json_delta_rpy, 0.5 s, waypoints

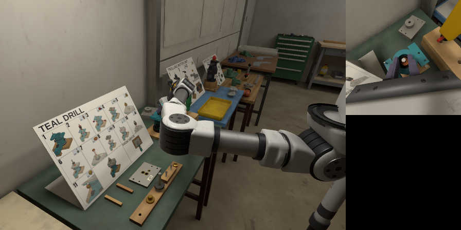R 856 -243 130, 63 -23 -74, -34 -94 1, 24. Base. Camera 379 543 593, 41 -78 -47, -87 -49 5

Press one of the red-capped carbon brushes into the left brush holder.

{"arm": {"position": {"x": -50.5, "y": -20.7, "z": 21.1}, "rotation": {"roll": -1.0, "pitch": -1.9, "yaw": -7.1}, "grip": 0.28}, "base": {"forward": 0.0, "left": -0.2, "turn_left": 0.0}}
